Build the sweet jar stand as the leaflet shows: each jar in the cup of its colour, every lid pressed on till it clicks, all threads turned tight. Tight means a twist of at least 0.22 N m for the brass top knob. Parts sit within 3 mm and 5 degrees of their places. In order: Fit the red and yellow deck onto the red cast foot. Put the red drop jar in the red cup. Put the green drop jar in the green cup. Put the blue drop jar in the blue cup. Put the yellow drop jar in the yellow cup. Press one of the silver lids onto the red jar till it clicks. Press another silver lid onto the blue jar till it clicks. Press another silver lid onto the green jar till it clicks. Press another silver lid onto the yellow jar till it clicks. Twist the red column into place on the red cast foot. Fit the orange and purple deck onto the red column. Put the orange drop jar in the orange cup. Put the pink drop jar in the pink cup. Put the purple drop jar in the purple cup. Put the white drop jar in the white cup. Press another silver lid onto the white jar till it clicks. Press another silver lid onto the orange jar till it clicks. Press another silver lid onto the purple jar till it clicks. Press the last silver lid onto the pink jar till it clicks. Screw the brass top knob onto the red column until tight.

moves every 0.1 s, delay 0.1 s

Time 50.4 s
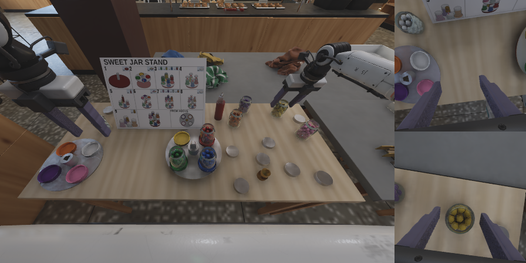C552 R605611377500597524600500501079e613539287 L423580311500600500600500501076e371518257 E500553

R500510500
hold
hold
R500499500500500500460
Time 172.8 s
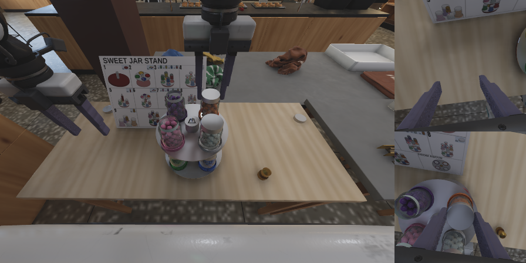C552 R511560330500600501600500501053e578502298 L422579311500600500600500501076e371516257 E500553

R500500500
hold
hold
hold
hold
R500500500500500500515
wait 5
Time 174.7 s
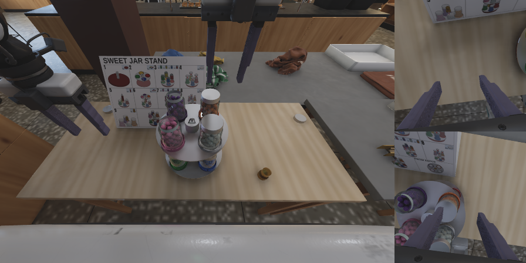C552 R521549333500600502600500501068e583498295 L422579311500600500600500501076e371516257 E500553

R559525518504500500500
R560527519504500499500
R560526519503500499500
R560526519503500500500e535517481
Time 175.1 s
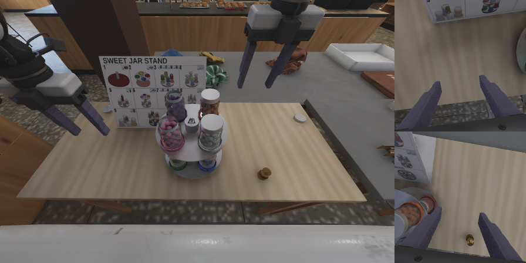C552 R547559341500600507600500501074e601506290 L422579311500600500600500501076e371516257 E500553

R561526519504500500500
R561526518504500499500
R561526519504500499500
R560526519504500500500
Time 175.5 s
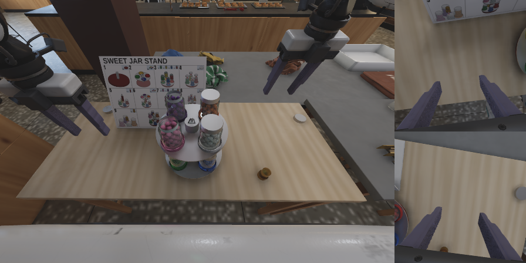C552 R574571350500599512600500501074e616514282 L422579311500600500600500501076e371516257 E500553

R561526519504501500500
R561526519504501499500
R560526519504500499500
R560526519504500500500e505509496
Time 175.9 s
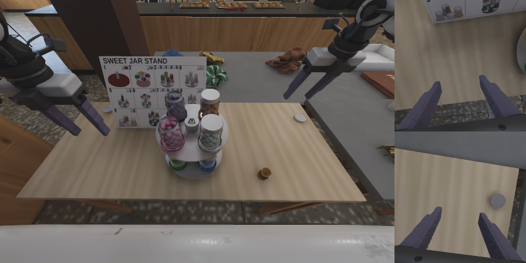C552 R601583358500598518600500501074e623522275 L422579311500600500600500501076e371516257 E500553

R557531518504500500500
R551538517504500499500
R540545514503500499500
R526548510
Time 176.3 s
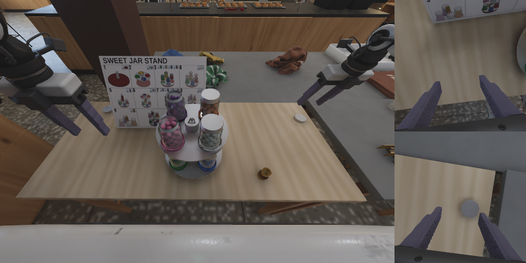C552 R625598365499598522600500501074e624528275 L422579311500600500600500501076e371516257 E500553

R514543506
R504531503
R500517502
R499507501
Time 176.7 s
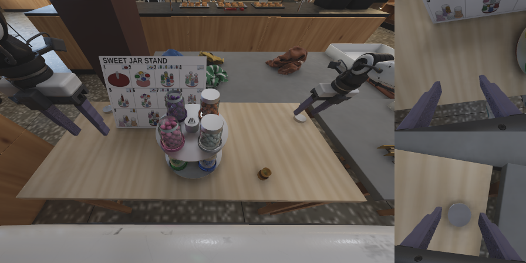C552 R630614367500597523600500501074e622536278 L422579311500600500600500501076e371516257 E500553

R499502500501500500500
hold
hold
R500506501
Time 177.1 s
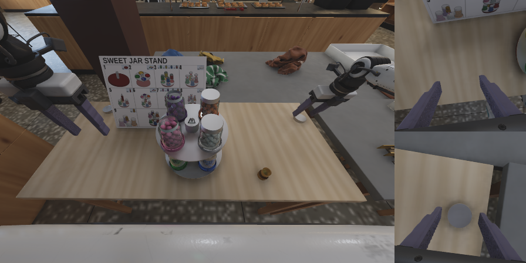C552 R630615367500597524600500501074e622536278 L422579311500600500600500501076e371516257 E500553

R500513502
R500515502
R500513501
R500508501
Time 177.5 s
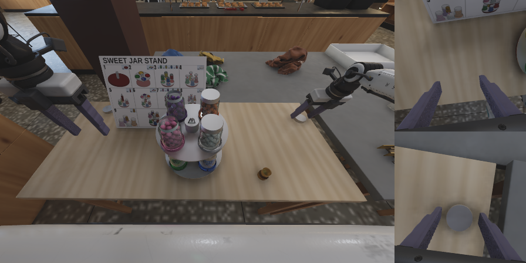C552 R630620368500597524600500501074e621538279 L422579311500600500600500501076e371516257 E500553

hold
R500500500
R500500500500501500460
R500500500500501500460
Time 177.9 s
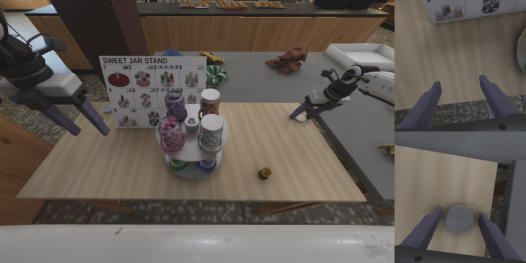C552 R630622368500597524600500501074e621539279 L422579311500600500600500501076e371516257 E500553

R500500500500500500460
hold
R500500500500500500460
R500500500500500500490
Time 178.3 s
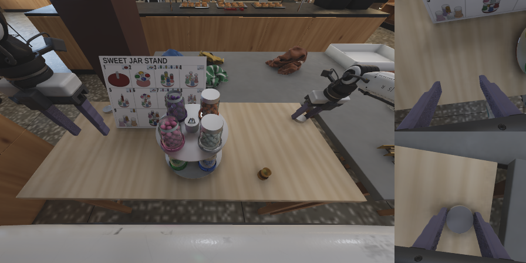C552 R630622368500597524600500501053e621539279 L422579311500600500600500501076e371516257 E500553

R500500500500500500490
R500500500500500500490
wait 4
R500490500
R499478500
R496463499
R490452497
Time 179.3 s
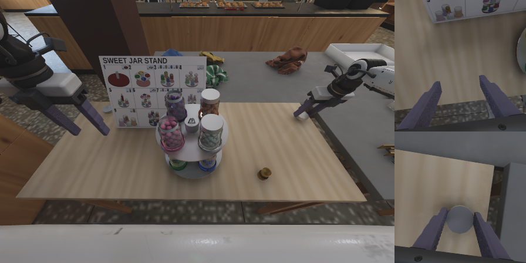C552 R630615368500597524600500500053e621537279 L422579311500600500600500501076e371516257 E500553

R478446494
R464448491
R452457488e503479494
R443467487
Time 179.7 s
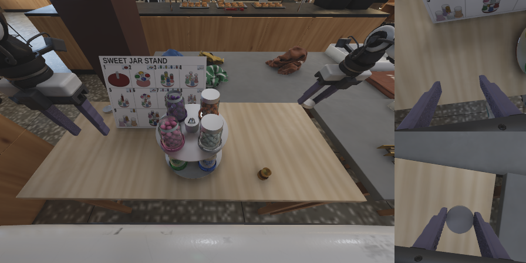C552 R618593365500597525600500500053e625529274 L422579311500600500600500501076e371516257 E500553

R439472485
R438474485
R437474485
R437474485
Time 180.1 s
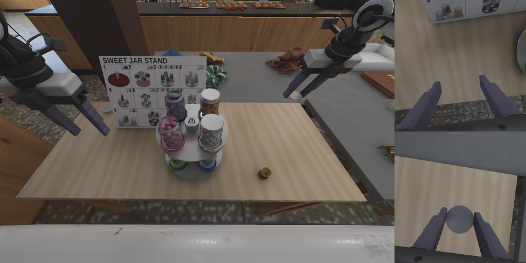C552 R589578358500597525600500500053e623521275 L422579311500600500600500501076e371516257 E500553

R437475485e483482515
R438475485e479479517
R438474485
R438474485
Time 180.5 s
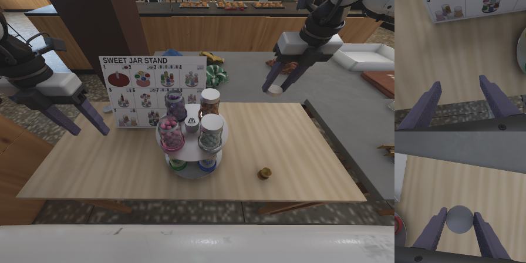C552 R561567351500597524600500500053e614512282 L422579311500600500600500501076e371516257 E500553

R438474485
R439474485
R439474485
R439474485e456477514
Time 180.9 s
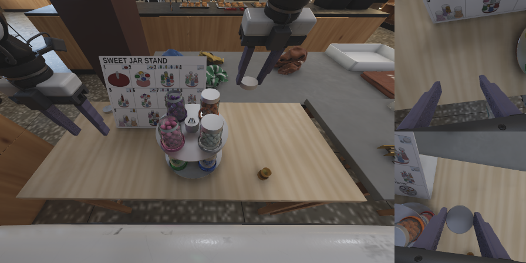C552 R538557345500597524600500500053e602506289 L422579311500600500600500501076e371516257 E500553

R438475485e452477511
R438474485e450479508
R439475486
R441477486
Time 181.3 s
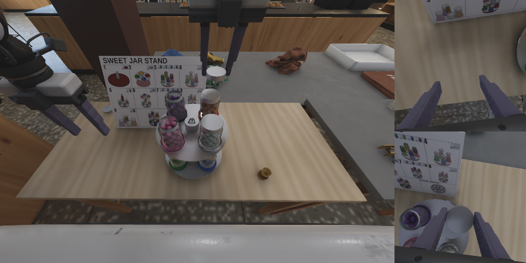C552 R510545338500597524600500500053e581496294 L422579311500600500600500501076e371516257 E500553

R447488487
R455502490
R468519493
R480531495
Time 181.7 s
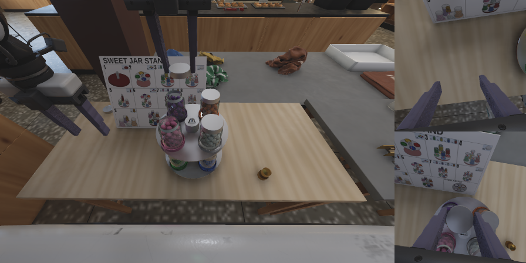C552 R489543333500597524600500500053e560492295 L422579311500600500600500501076e371516257 E500553

R490530498
R496522499
R499512499
R500504500
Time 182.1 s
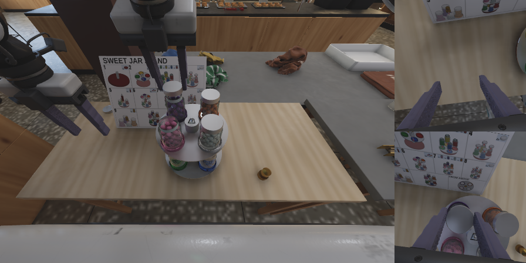C552 R484554332500597524600500500053e557496297 L422579311500600500600500501076e371516257 E500553

hold
hold
R500505499
R500509499
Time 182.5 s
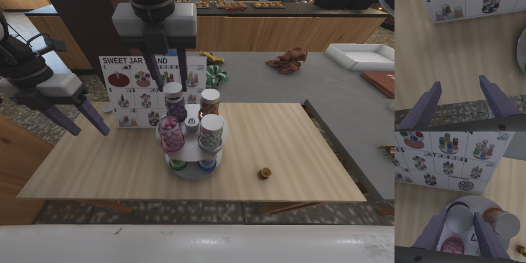C552 R484555332500597524600500500053e557497297 L422579311500600500600500501076e371516257 E500553

R500511500
R500510500
R500510500
R500509500
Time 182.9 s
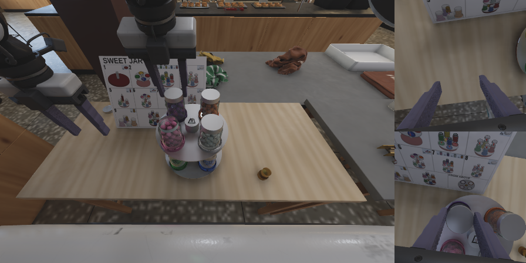C552 R484559332500597524600500500053e557498298 L422579311500600500600500501076e371516257 E500553

R501510500
R501511499
hold
hold
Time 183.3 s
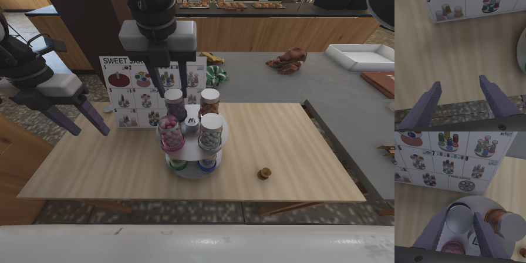C552 R484560333499597525600501500053e558499299 L422579312500600500600500501076e371516257 E500553

R501507499
R501504499
R501503499
hold
hold
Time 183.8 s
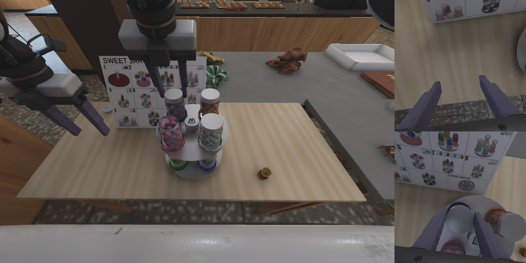C552 R484560332500597525600500500053e558499298 L422579311500600500600500501076e371516257 E500553

R500500500500500500500
hold
hold
hold
R500500500
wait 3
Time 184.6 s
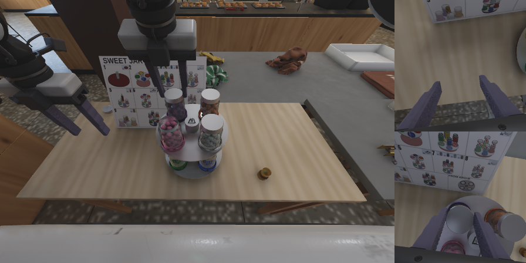C552 R484560332500597525600500500053e558499298 L422579311500600500600500501076e371516257 E500553

R500500500500500500515
hold
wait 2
R500498500 L500498500
R500492499499500500500 L500490500
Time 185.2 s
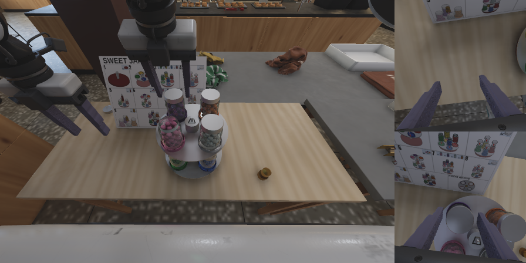C552 R484560332500597525600500500068e558499298 L422579311500600500600500501076e371516257 E500553

R502483499 L499480502
R508472498499500499500 L496469507501500500500
R517468496 L492464514502500500500
R530477493498500500500 L485471526504500500500
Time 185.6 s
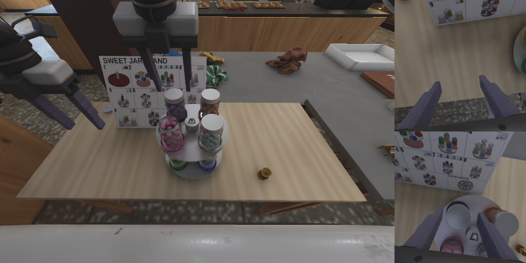C552 R486552332500597523600500500068e558496297 L422571313500600501600500501076e372514257 E500553

R544491491496500500508 L478483539505500500497
R556503489495500500500 L471493551507500500497e506495510
R563510486494500500500 L467499558509500501500e508495513
R566512485494500500500 L466501561510500501500
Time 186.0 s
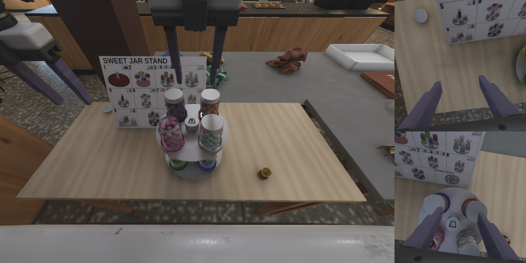C552 R504547328500598519600500500076e575494295 L412562329501600508600499501073e374511261 E500553

R567513485494500499500 L465502561510500501500
R567513485494500499500 L464505561510500501500
R567513485494500499500 L465511559510500501500
R567513485493500499500e549519469 L468522556510500501500
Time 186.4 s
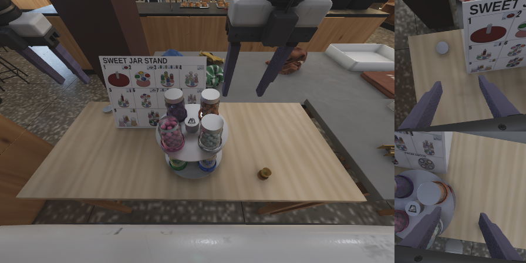C552 R533552321499599512600501501076e602502287 L397563355500598521600499501073e379511270 E500553

R565516485494500499500 L471533551509500501500
R560523486495500499500 L476546542508500501500
R552532488495500499500 L482556531506500500500
R537541491496500499500 L489563519504500500500
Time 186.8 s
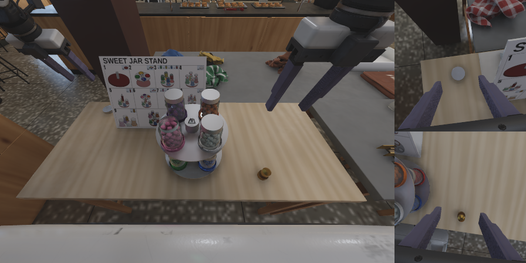C552 R561559315499600504600501501076e622512273 L385576377500595531600500500073e385518281 E500553

R522544495497500499500 L495565510503499501500
R510535498 L498561504e500523502
R504523499 L499552501e501520502
R501511500 L500537500e502515502
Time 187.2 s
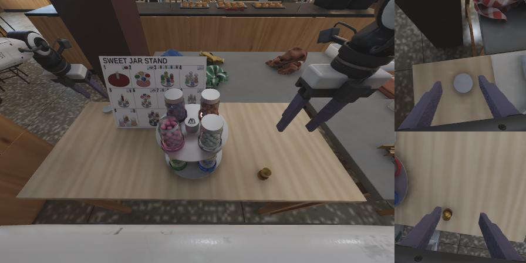C552 R572576313500600500600500501076e629521265 L382603382500594534600500501073e387530284 E500553

R500503500 L500524500
L500511500
L500503500
hold
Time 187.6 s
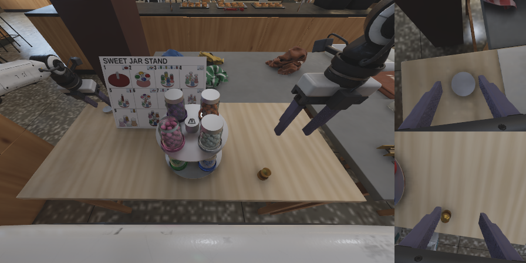C552 R572579313500600500600500501076e630522265 L381615382500594535600500501073e388535285 E500553

hold
L502506502
L504513505
L504516504
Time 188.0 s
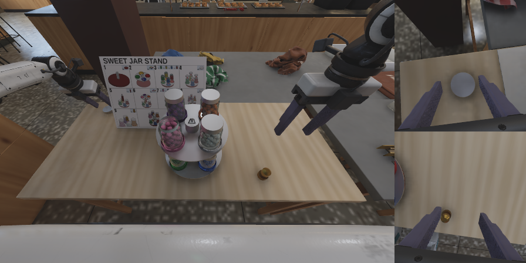C552 R572579313500600500600500501076e630522265 L382618383500594535600500501073e389537287 E500553

L501514502
L500508500
hold
hold
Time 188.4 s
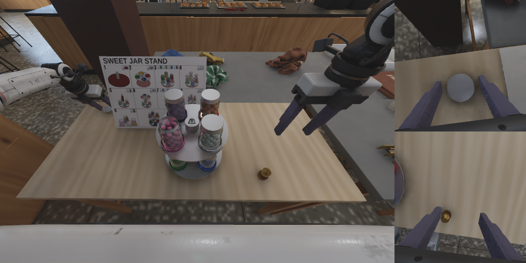C552 R572579313500600500600500501076e630522265 L383622383500594535600500501073e391539288 E500553

L500500500500500500460
L500500500500500500460
L500500500500500500460
hold
L500500500500500500460
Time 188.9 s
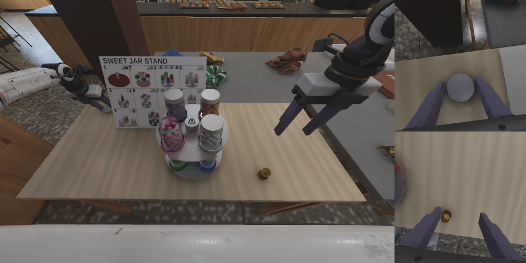C552 R572579313500600500600500501076e630522265 L383622383500594535600500501053e390539287 E500553

L500500500500500500490
L500500500500500500490
L500500500500500500490
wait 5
L500490500
L500478500
L499463500
L500450500
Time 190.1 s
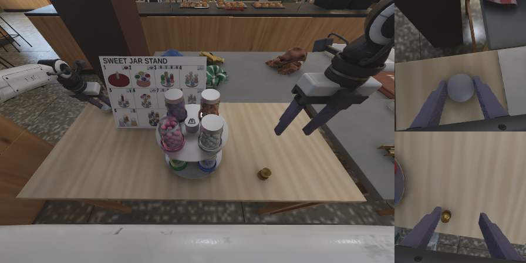C552 R572579313500600500600500501076e630522265 L383617383500594535600500501053e389536287 E500553

L500439500
L500434500
L501432499
L502432499
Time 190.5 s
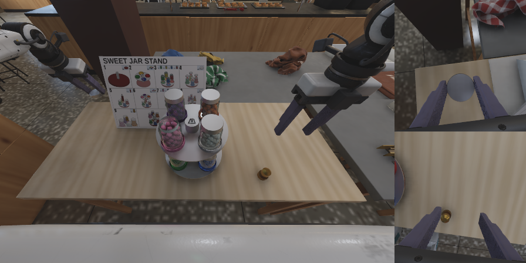C552 R572579313500600500600500501076e630522265 L382592383500594535600500501053e388525285 E500553

L506433496500501500500e508470499
L513436490500502500500e505469494
L524442481499504500500
L535451474499505500500
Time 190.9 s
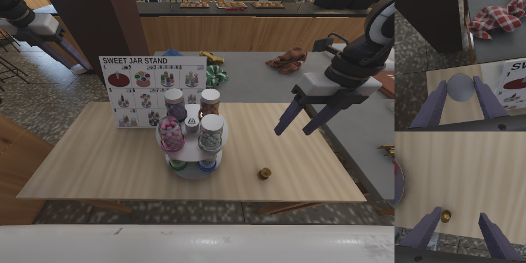C552 R572579313500600500600500501076e629522265 L385562381500593536600500499053e390512283 E500553

L544465467500506500500
L550478461499508499500
L553491458499509499500
L555498458499508499500
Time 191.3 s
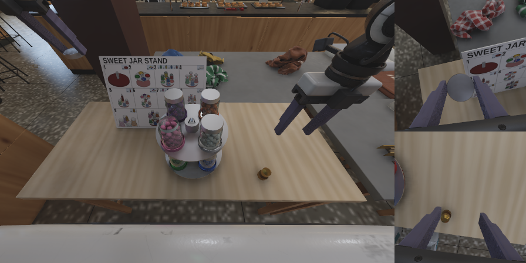C552 R572579313500600500600500501076e629522265 L404545367503593536599501490053e385505274 E500553

L556502458499508499500e492496486
L556503458499509499500
L556503457499509499500
L556503457499508499500
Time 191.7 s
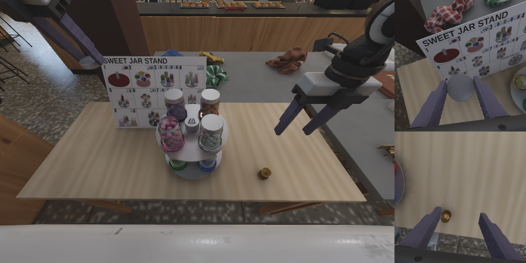C552 R572579313500600500600500501076e629522265 L428545349507593535597501478053e380504267 E500553

L557503457498508499500
L557502457498509499500e511486504
L557502457499509499500e514483505
L557502457499509499500e518481508
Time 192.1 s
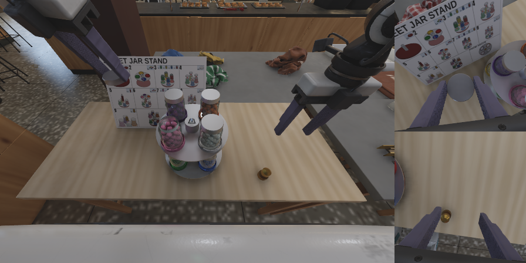C552 R572579313500600500600500501076e630522265 L452545330511594534594501466053e383499267 E500553

L556503458499509499500
L552504461499508498500
L543508468499506498500
L532513476499505499500
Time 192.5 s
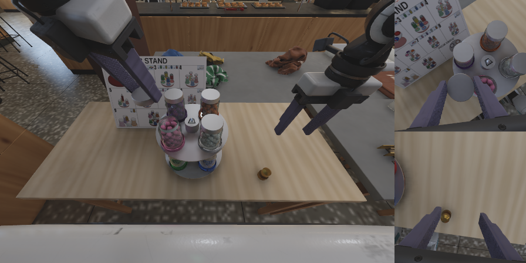C552 R572579313500600500600500501076e629522265 L477547311515593532589501454053e395489273 E500553

L519518486
L509518494
L503512498499501499500
L501504499
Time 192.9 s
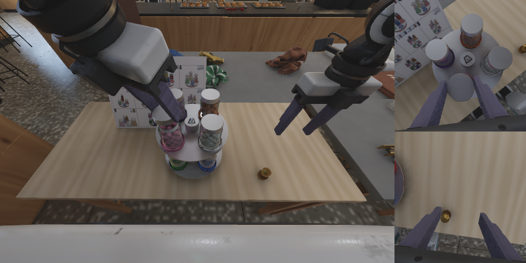C552 R572579313500600500600500501076e629522265 L484553306517594531587501451053e398489275 E500553

hold
hold
L500505500
L500509500
